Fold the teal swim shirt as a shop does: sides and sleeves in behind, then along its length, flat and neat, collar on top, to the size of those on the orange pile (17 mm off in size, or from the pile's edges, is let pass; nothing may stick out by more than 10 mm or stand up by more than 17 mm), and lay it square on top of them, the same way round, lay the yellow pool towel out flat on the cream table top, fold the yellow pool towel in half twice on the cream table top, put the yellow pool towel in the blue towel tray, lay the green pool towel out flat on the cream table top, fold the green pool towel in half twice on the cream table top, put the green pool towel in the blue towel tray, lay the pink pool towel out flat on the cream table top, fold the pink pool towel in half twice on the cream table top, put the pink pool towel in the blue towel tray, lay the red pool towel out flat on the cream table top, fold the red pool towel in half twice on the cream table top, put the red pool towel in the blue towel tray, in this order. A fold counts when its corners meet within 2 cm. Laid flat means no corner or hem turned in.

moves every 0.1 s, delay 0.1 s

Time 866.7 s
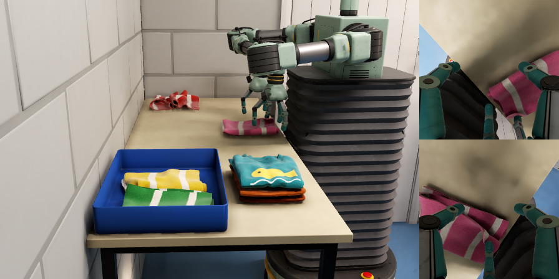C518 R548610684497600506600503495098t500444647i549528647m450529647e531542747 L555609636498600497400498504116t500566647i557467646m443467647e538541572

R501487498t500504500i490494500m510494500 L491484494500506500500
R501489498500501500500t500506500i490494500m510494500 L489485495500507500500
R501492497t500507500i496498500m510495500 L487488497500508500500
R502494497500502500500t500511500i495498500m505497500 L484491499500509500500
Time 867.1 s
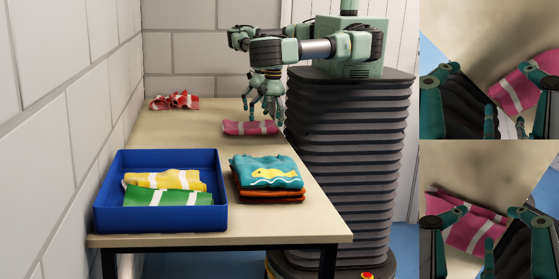C518 R548606684497600506600503495078t500449647i538522647m460523647e530540746 L552604635498600497401499511116t500566647i557467646m443467647e538536569

R502494496499503500500t500504500i499499500m501499500 L481492501500510500500
R503494496499505500500t500509498i485492496m513493496 L479493502500511500500
R503495496499506500500t500504500i498499500m502499500 L477494504500511500500
R504495495499507500500t500510498i490494497m511494497 L474494506500512500500
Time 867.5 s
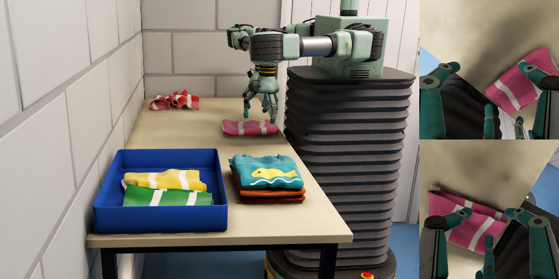C518 R548604682497600505600503492063t500458647i533519646m467519647e530540746 L547601635498600497402499521116t500566647i557467646m443467647e539532568

R504496495498508499500t500501500i505503501m495503501 L473495508500512500500
R504496494498509499500i504502501 L472495509500513500500
R505496494497510499500t500497501 L472495511500513501500
R505496494497511500500 L474496512500513501500
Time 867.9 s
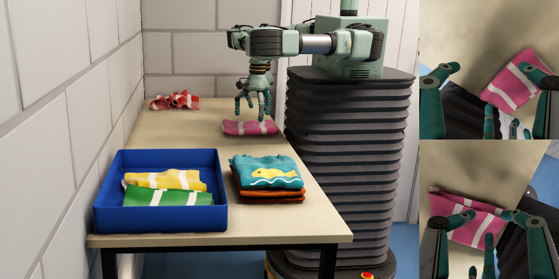C518 R549603681499600504599502484055t500463646i530517646m470517646e530541745 L538600637498600497406499534116t500566647i557467646m443467647e538529570

R505497494498511500500 L476497514500513501500
R505497494498512500500 L479498514500513500500
R505497493498511499500 L481498516500513500500
R505498493499511499500 L482499517500512501500
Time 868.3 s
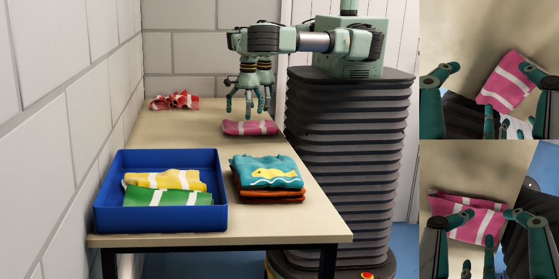C518 R550603679499600501596501472060t500462647i532519646m467519646e529543744 L530599641498600498412499547116t500566647i557467646m443467647e537527574

R505499493499510499500 L483499519500512501500
R505499493500510500500 L484499521500511501500
R505499493500509500500 L485499524500511501500
R505499493500509500500 L487500525500511500500
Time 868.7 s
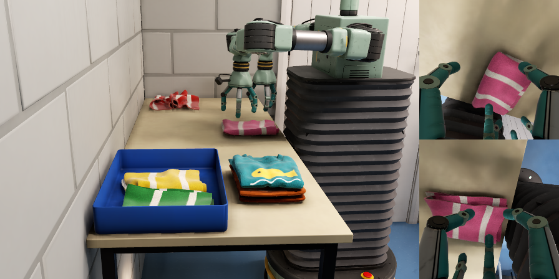C518 R552602677500600500592500461060t500462647i532519646m467519646e529545742 L524599647497600498419499558116t500566647i557467646m443467647e535526580

R505499493500508500500 L488501527501511500500
R504500494500508500500 L488501528501510501500
R504500494500507500500 L489501528500509501500
R504500494500507500500 L490501528500509501500
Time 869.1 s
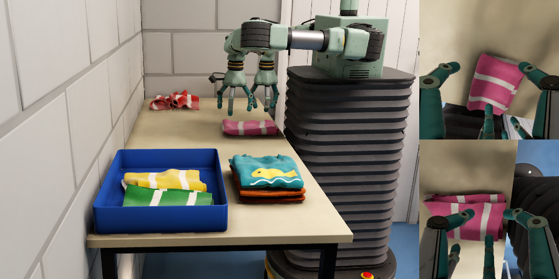C518 R553602675500600500588500452060t500462647i532519646m467519646e528546739 L519600655497600498426499568116t500566647i557467646m443467647e533526589

R505500493500507500500 L492501527500508501500
R504500494500506500500 L493502526500508501500
R504500494500506500500 L494502525500507501500
R504500494500505501500 L495502523500506501500
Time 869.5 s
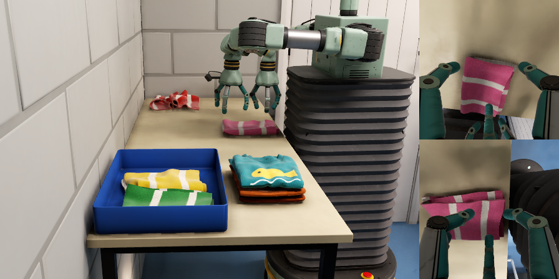C518 R554603673500600500584500446060t500462647i532519646m467519646e528548737 L516601664496600498433498574116t500566647i557467646m443467647e532526598

R504500495500505501500 L496501521500506501500
R503500495500504500500 L497501519500505501500
R503500496500504500500 L498501516501504500500
R502500497 L499500510
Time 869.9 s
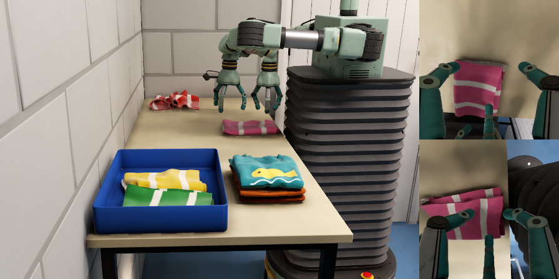C518 R555603672500600500581500441060t500462647i532519646m467519646e527549735 L514602672495600498438498579116t500566647i557467646m443467647e532527606

hold
hold
hold
hold
R501500502500499500500t500508500i493496500m507496500 L501500501
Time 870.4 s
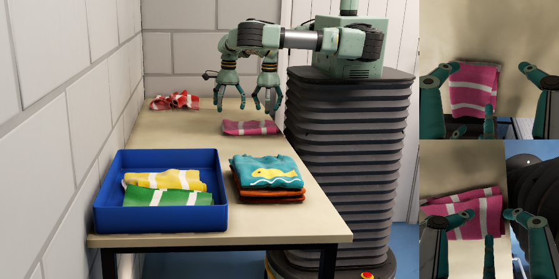C518 R555603671500600500580500439060t500462647i532519646m467519646e527550734 L514602674495600499440498580116t500566647i557467646m443467647e532528608

R501502504t500512500i490494500m510494500 L500501501500500501500
R501503507499498500500t500511500m510494500 L500503503
R500504509498497500500t500505499i494496499m505497499 L500504503
R500505510498497500500t500515494i481489491m519489492 L500505504
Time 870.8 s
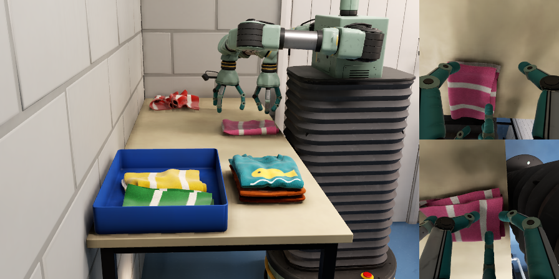C518 R555604672500600500580500440039t500473647i524514647m476514646e528550736 L513603675495600499440497580116t500566647i557467646m443467647e532528608

R500506511497496500500t500504498i495497498m505497498 L500506504
R501507511497496500500t500512495i486492493m515491493 L500507504
R501508511497496500500t500493503i509505504m492505504 L500507504
R501508510497496500500i508505504 L500508504
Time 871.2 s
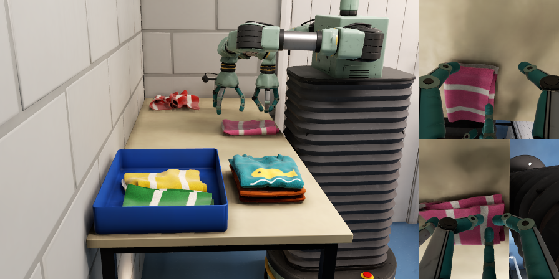C518 R554607676500600496583498444014t500483642i512507641m488507641e530552742 L513605677495600499440498580116t500566647i557467646m443467647e532530610

R501508509497496500500t500492504m490506505 L500508504
R501508506496496501500i505503502 L500509503
R501509504496496501500i502501501 L500509502
R502509502495496500500 L501509502
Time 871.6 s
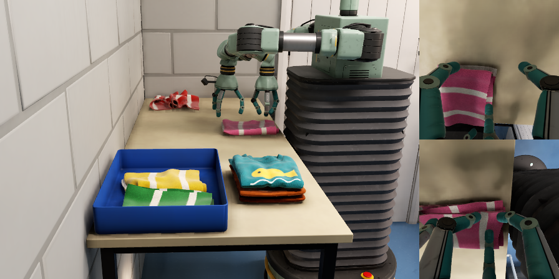C518 R554610679500600493585496448034t500475646i521512646m479513646e533554748 L513608678495600499440497580116t500566647i557467646m443467647e532532612

R502509501495496500500 L501509501
R503508501495497500500 L501509501
R503508501495497501500 L501509500
R503508500495498501500 L501509500
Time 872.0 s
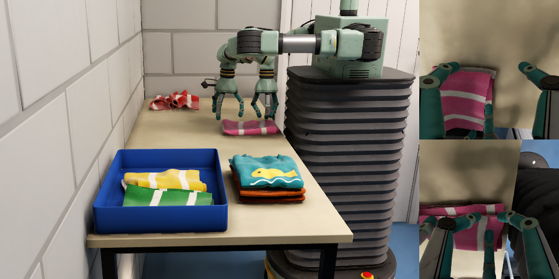C518 R555613679501599487587493452034t500475647i522513647m479513646e536557753 L513612679495600499440497580116t500566647i557467646m443467647e532534613

R502508500496498500500 L501508500
R501508499497499500500e506503510 L501507500
R501507499498499500500e505503508 L501506500
R501507499498500500500 L501505499
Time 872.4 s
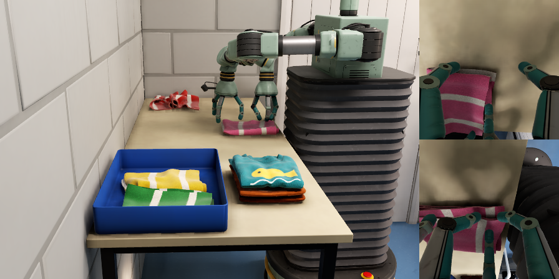C518 R555616679501599483588491454034t500475647i522513647m479513646e539559757 L513615679495600499440497580116t500566647i557467646m443467647e532536614

R501506499 L501504499
R501504499499500500500
L501501499
hold
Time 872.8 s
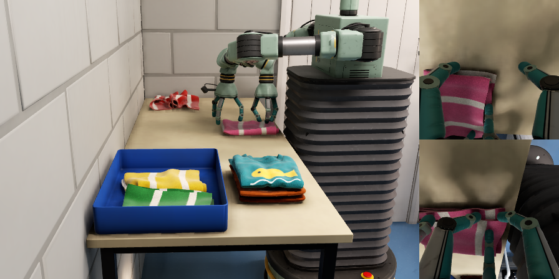C518 R555618679501598481588490454034t500475647i522513647m479513646e541560758 L512616679495600499440497580116t500566647i557467646m443467647e532537614

hold
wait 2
L501502499
L501505499
L501507499
